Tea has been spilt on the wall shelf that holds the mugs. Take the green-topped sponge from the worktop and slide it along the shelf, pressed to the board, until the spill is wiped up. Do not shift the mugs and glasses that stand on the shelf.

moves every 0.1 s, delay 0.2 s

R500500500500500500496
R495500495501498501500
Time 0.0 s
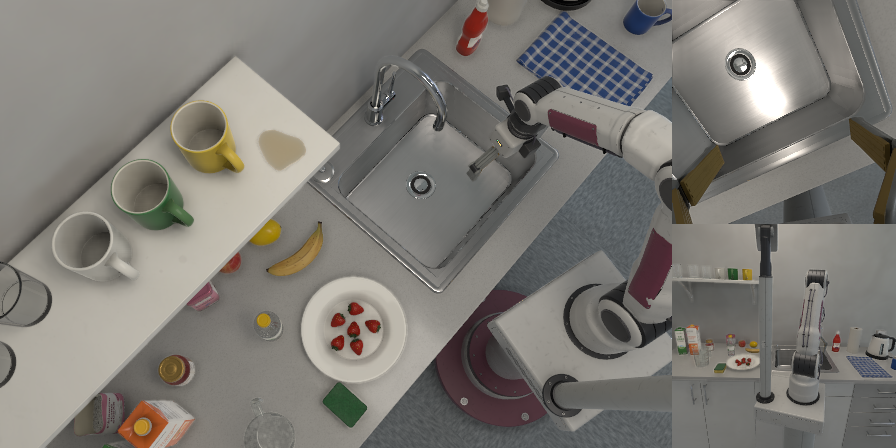C574 R593812382500600500584500554144

R488500488503495502500
R477500476506491503500
R467500465508487505500
R460500456510484506500
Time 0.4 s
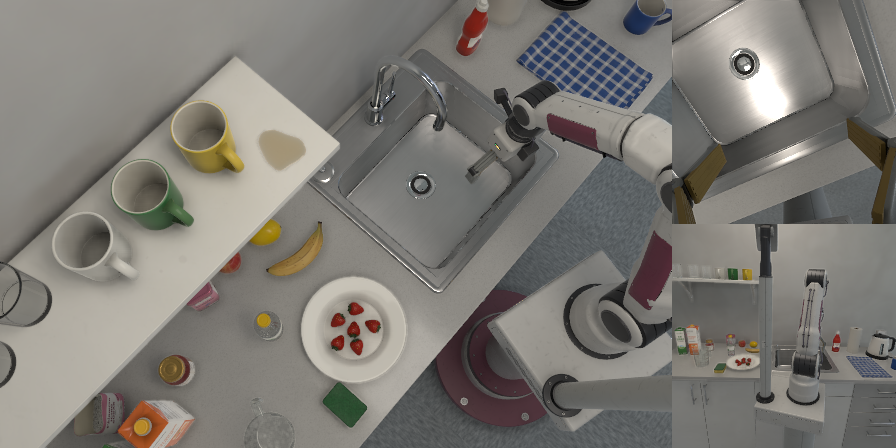C574 R589812379498600503582500558140

R458501452511482508500
R458501451510481509500
R458501451510481509500
R459501450509481510500
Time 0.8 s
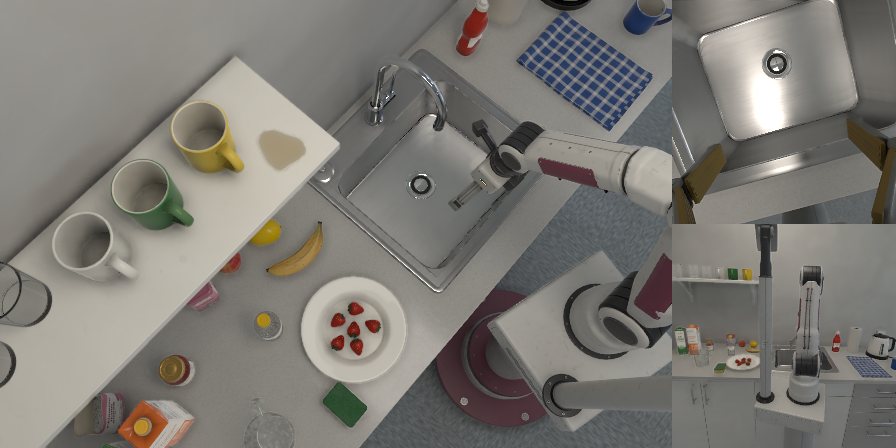C574 R576812364489598515569497572140

R460501449508481510500
R461502450507481511500
R462502450506480511500
R463502449505480511500
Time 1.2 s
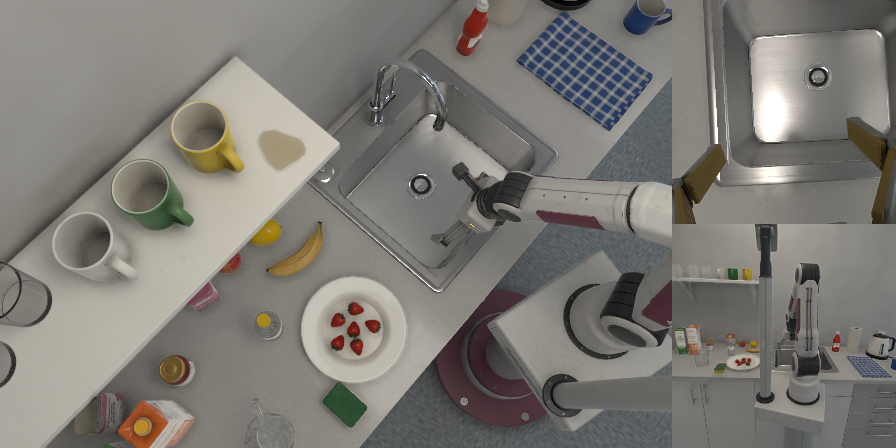C574 R562813347475594521552495586140

R464503449504480511500
R465504449503480511500
R466504448501479511500
R468505447500479511500
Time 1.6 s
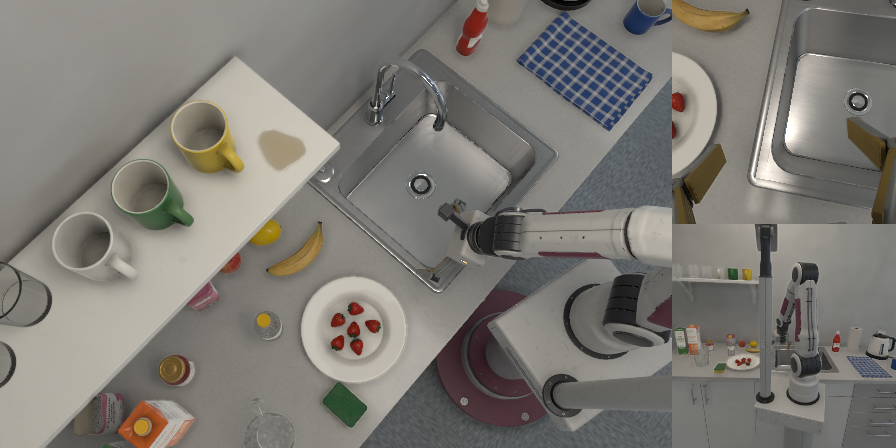C574 R550813330459589519531494595140

R469505446500479511500
R470506446499479511500
R471506447498479510500
R473506448497478509500
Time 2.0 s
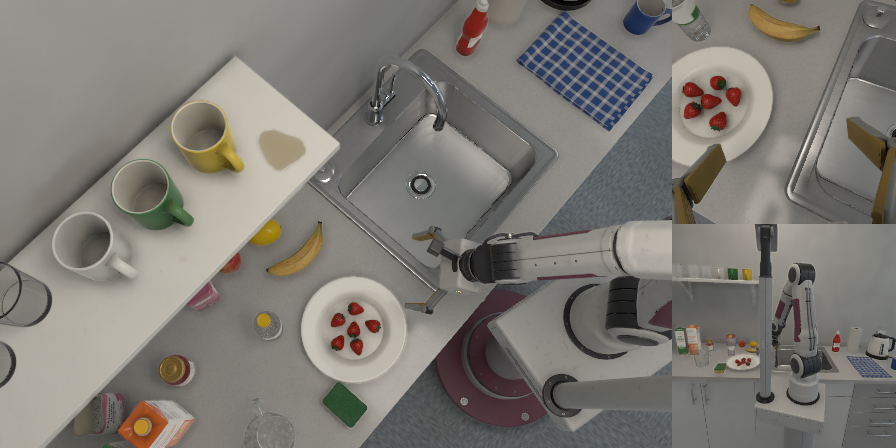C574 R539814313445583508508495600140

R474507448496478509500
R475506449496478509500
R476506449496478508500
R477505450496478508500
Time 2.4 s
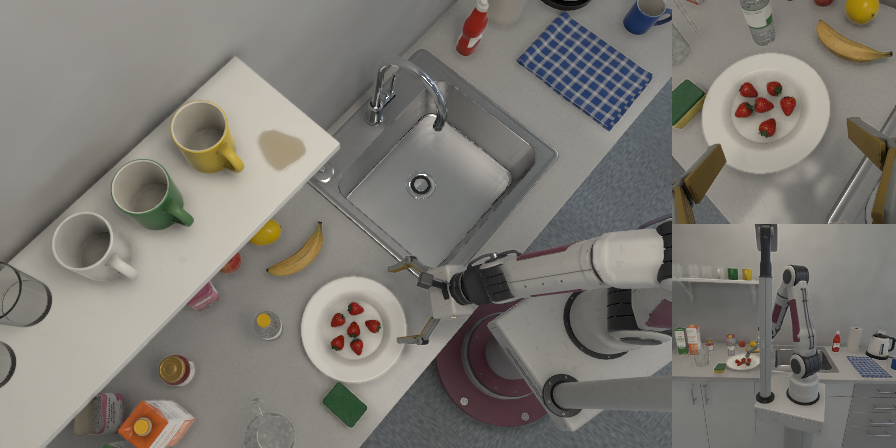C574 R530816295436577491483498599140

R478506450495478508500
R479506450495478508500
R480506451495478507500
R481506451495478507500
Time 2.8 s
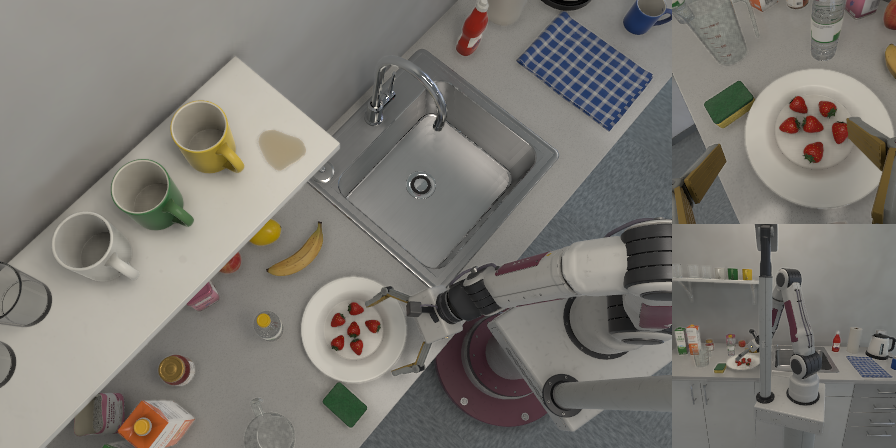C574 R522818278435570471459500591140

R482506453495479507500
R485506459495482506500
R489504468496486505500
R493503480497491503500
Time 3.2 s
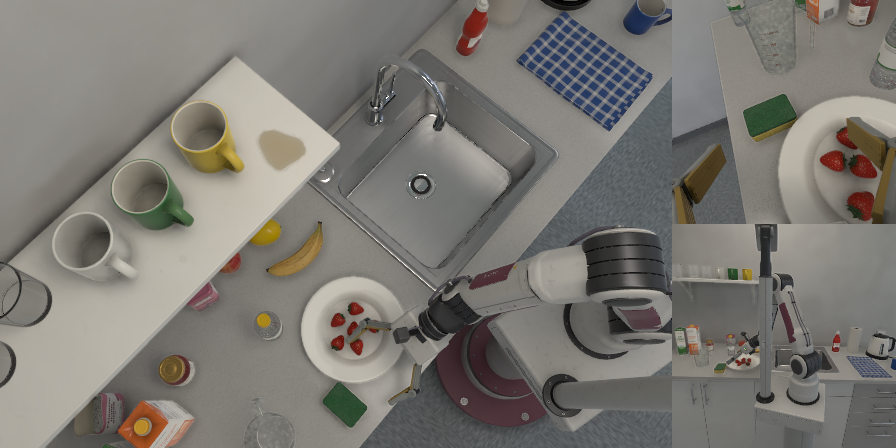C574 R517820261439563452438500578140

hold
hold
R499500500
hold
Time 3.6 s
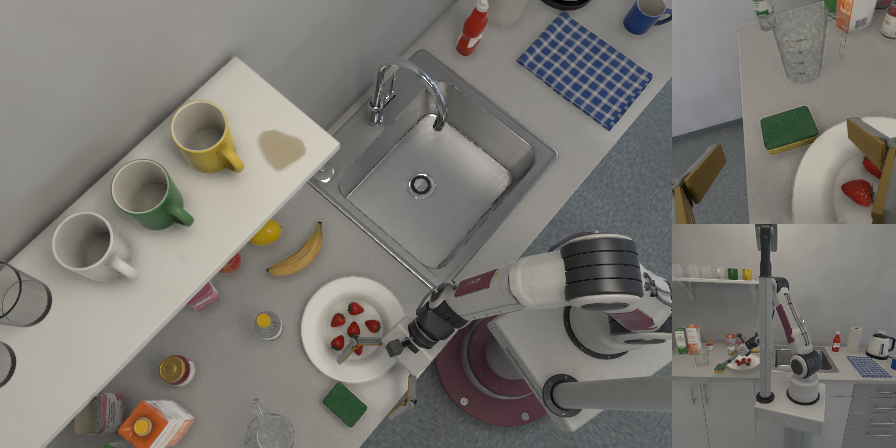C574 R515820256442560446432500573140

hold
R496506497500498501491
R492513492500497501500
R486524486499493502500
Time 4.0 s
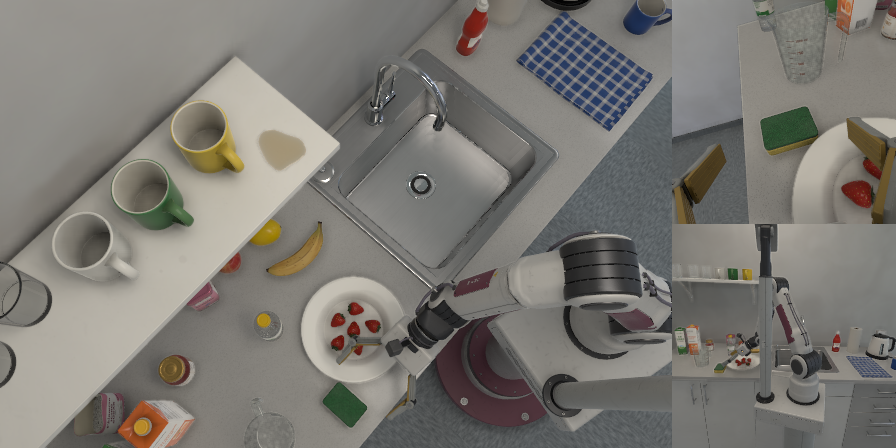C574 R515821256442560445432500573140

R483530481498491502500
R482531481498491502473
R485527483
R489520487
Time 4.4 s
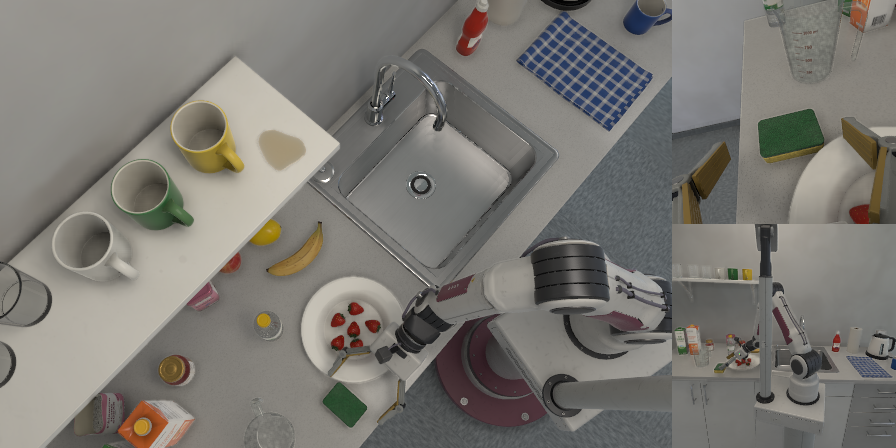C574 R509830251446558439425500566118

R493514491
R496507495
R498503498
hold
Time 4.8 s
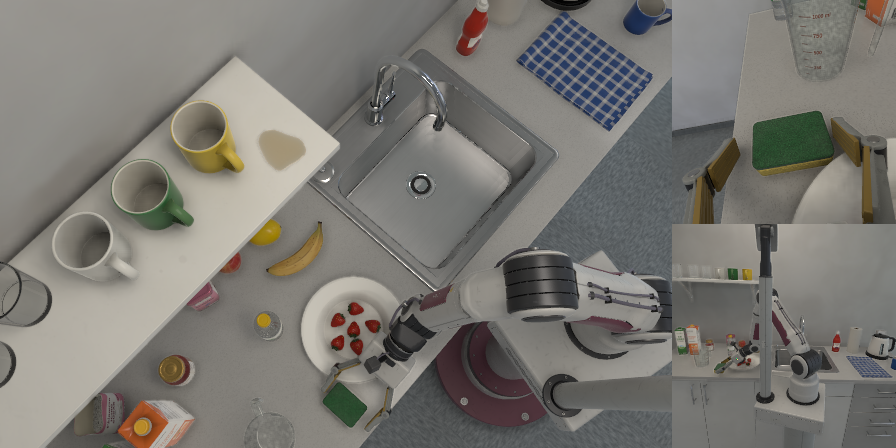C574 R506835247447558438424500565111

R500500500500500500463
hold
hold
hold
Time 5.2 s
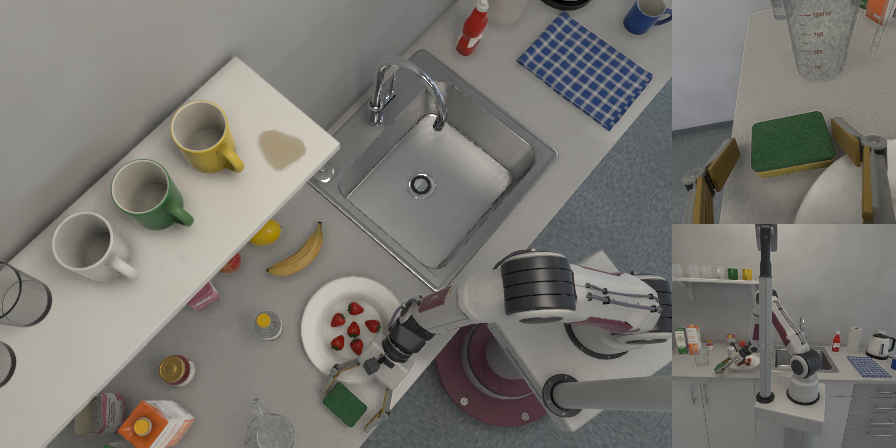C574 R506835247447558438424500565111

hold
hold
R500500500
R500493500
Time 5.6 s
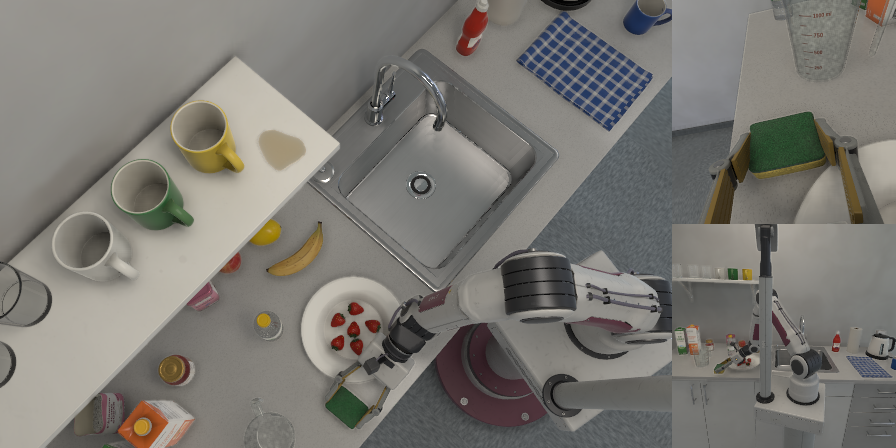C574 R506835247447557438424500565075

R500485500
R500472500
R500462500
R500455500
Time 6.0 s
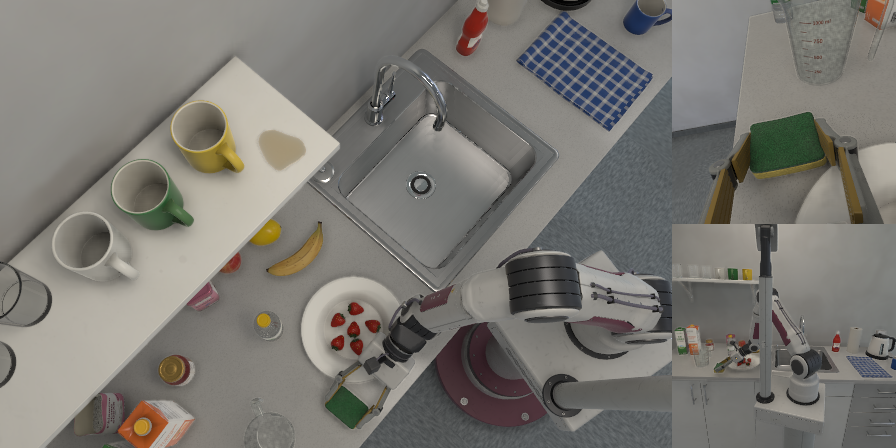C574 R506831247447558438424500565075

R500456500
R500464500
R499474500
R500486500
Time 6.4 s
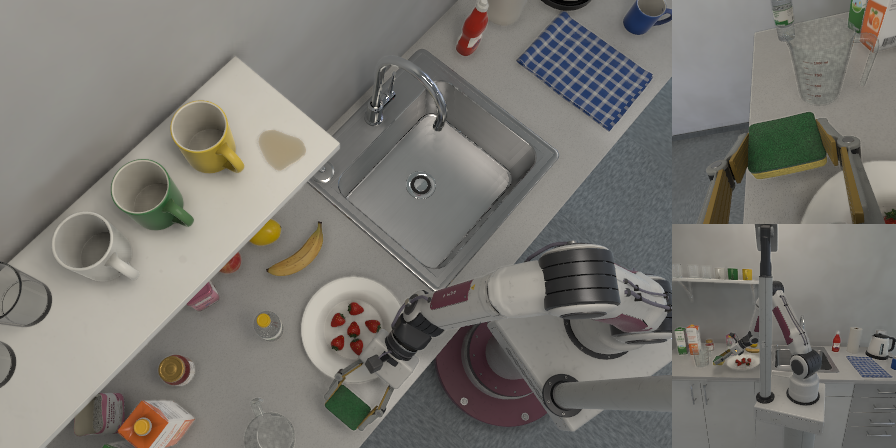C574 R506817247447558438424499565079

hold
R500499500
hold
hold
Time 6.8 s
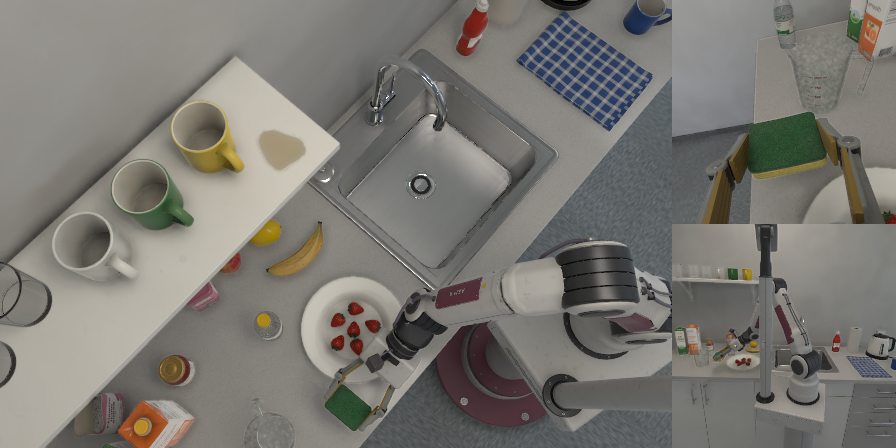C574 R506813247447558438424500565079

R500492500500503502500
R499482501500507503500
R499467502500512506500
R498457504500516508500
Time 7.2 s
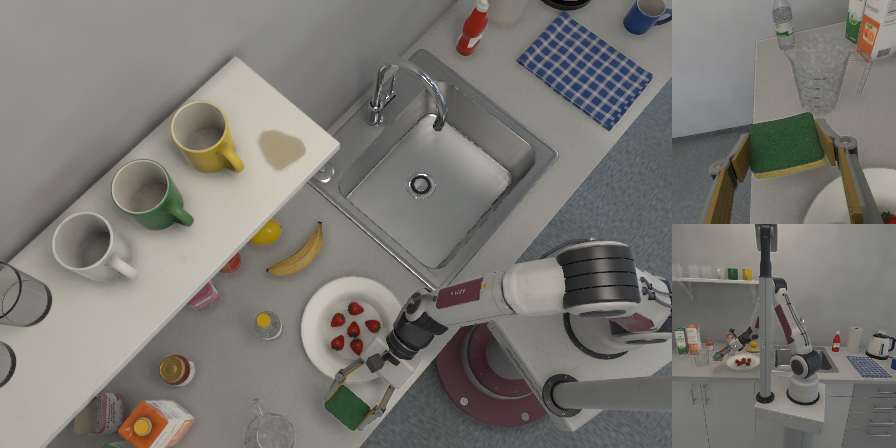C574 R506811247444557440426498567075

R499449506500518510500
R500446508500519510500
R500447511500519509500
R500449512500518508500
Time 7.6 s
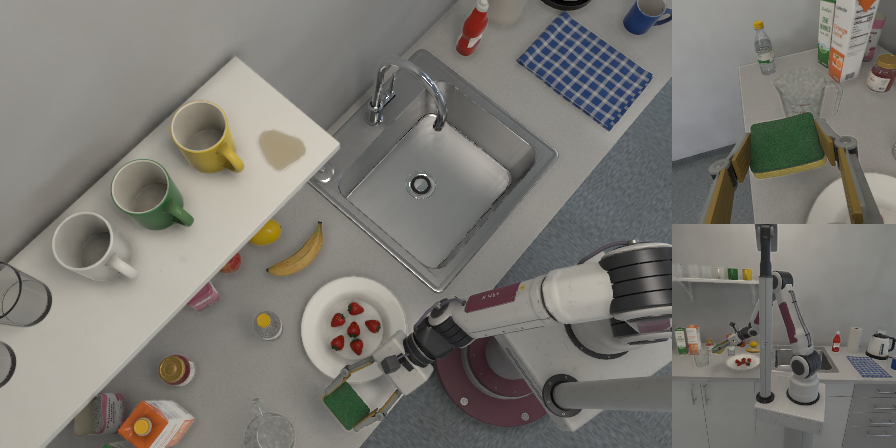C574 R505795249428550452441492580075

R499450514500518508500
R500450515499517507500
R500451517498516507500
R500452519498515506500
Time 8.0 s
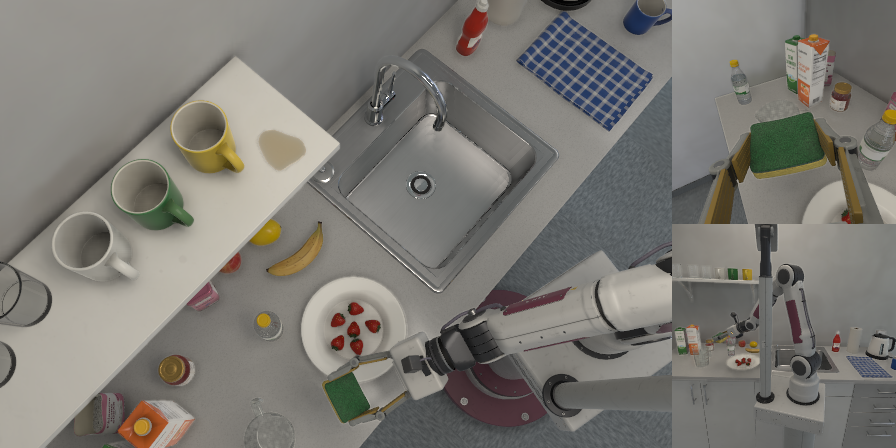C574 R505777253415542469460487591075

R500453521498515506500
R500452523498515506500
R500453525497515505500
R500452527497515505500
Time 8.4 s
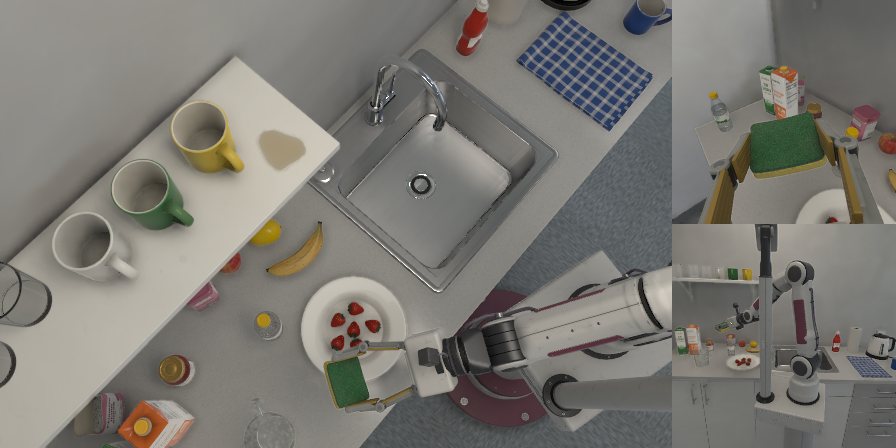C574 R505761260408536484478487597075

R500452529496515505500
R501453531497515504500
R501454533497515504500
R501456533497515503500
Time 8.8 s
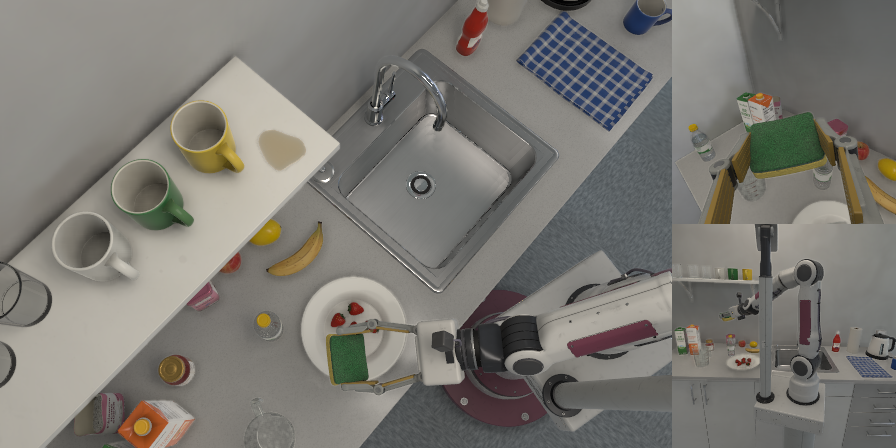C574 R505744269405530498495490599075

R501457535497516503500
R501456537497516502500
R501456539497517501500
R502456541496517499500
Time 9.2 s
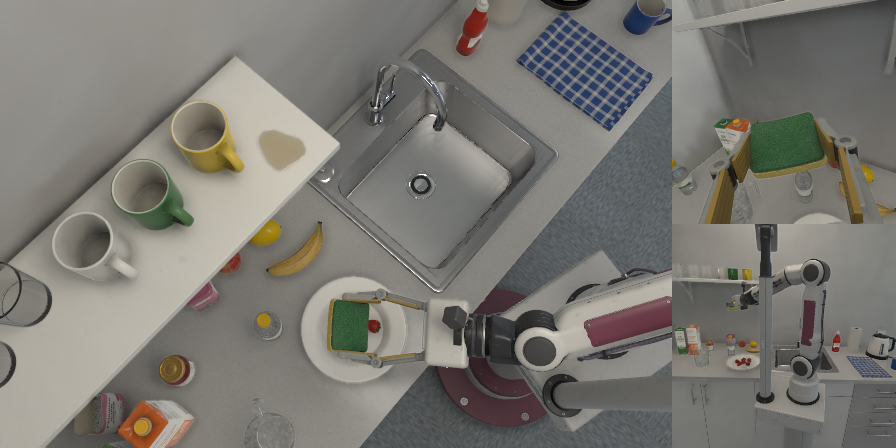C574 R506729281405527514513494599075

R502456543496518497500
R502456546496518496500
R502457548496519494500
R503458550495518493500
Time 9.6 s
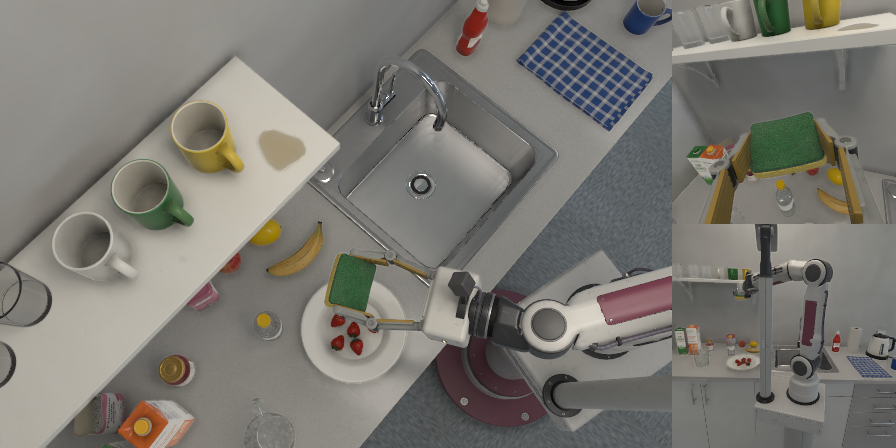C574 R506714296410530532533498594075

R503458551494517492500
R503460551494516491500
R503461550494515491500
R502467543495512492500
